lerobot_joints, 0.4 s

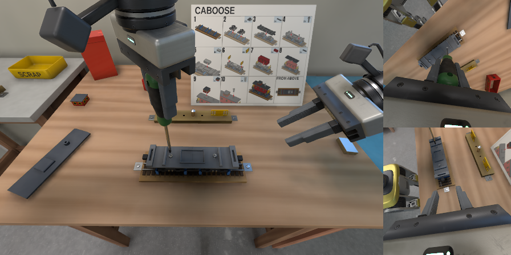R joints 20 57 -1 124 -73 92 -41, 340 -201 132, 3 71 -71, 100 -5 -1, 43. L joints 111 25 -82 112 -66 98 -140, 329 48 212, 1 0 -100, 77 64 1, 32. Torso joints 456. Base. Head 0 48. Camera 119 0 387, 67 0 -74, 0 -100 0
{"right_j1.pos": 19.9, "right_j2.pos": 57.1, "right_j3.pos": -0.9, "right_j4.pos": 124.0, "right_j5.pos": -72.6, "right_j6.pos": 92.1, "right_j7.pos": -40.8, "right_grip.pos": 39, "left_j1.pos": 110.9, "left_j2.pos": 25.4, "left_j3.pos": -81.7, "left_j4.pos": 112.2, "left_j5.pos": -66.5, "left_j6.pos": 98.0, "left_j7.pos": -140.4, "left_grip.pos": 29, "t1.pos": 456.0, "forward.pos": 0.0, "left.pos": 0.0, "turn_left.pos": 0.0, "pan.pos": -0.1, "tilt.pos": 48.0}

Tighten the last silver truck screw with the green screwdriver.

{"right_j1.pos": 20.1, "right_j2.pos": 57.2, "right_j3.pos": -0.9, "right_j4.pos": 124.0, "right_j5.pos": -72.5, "right_j6.pos": 92.2, "right_j7.pos": -40.7, "right_grip.pos": 39, "left_j1.pos": 118.5, "left_j2.pos": 22.9, "left_j3.pos": -89.0, "left_j4.pos": 109.7, "left_j5.pos": -61.5, "left_j6.pos": 92.6, "left_j7.pos": -91.5, "left_grip.pos": 20, "t1.pos": 454.7, "forward.pos": -0.2, "left.pos": 0.0, "turn_left.pos": 0.0, "pan.pos": -0.1, "tilt.pos": 47.9}
